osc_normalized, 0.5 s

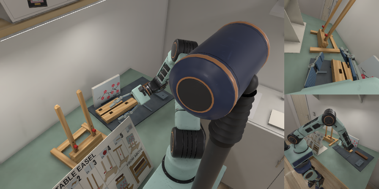R 472 -143 123, 41 82 -39, 80 -12 59, 66. Base. Camera -108 512 1003, 41 -63 -66, -82 -57 4

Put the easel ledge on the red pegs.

[0.232, -0.541, -0.087, 0.018, 0.698, -0.041, 0.05, 0.000, 0.000, 0.000]
